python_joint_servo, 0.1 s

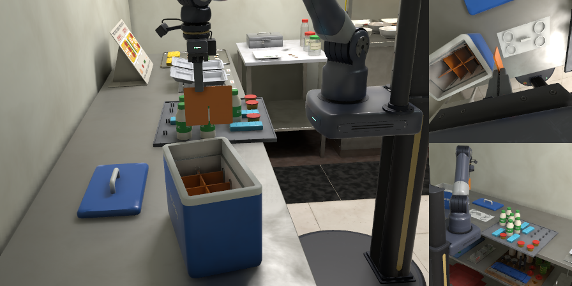R joints -36 48 46 0 86 36, 536 341 306, 1 0 -100, 0 -100 0, 2. Torso joints 582. Base. Camera 548 1459 629, -4 -92 -39, -100 6 -4
arm.servo_j([-0.622, 0.836, 0.802, -0.004, 1.499, 0.621])
arm.gripper.move(0.002)
torso.move(0.582)
base.move(0.000, 0.000, 0.000)

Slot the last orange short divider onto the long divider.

arm.servo_j([-0.682, 0.917, 0.659, 0.005, 1.558, 0.541])
arm.gripper.move(0.000)
